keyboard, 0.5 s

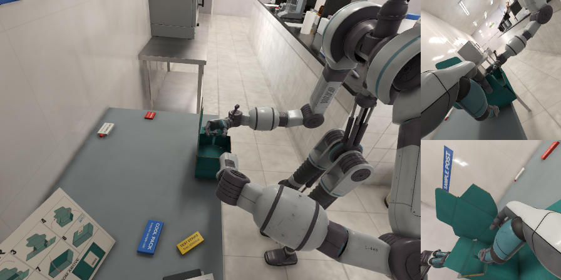R 81 710 918, -4 -5 -100, -100 2 4, 40, tips 28 15 154, 24 97 155, 9 54 90. L 104 668 618, -12 91 40, -5 40 -92, 23, tips 21 -28 154, 22 -88 155, 9 -54 93. Base. Camera 1575, 5 63 78, 100 -8 0

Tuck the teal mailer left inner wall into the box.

R> z4 L> r6 w44 k3 l1
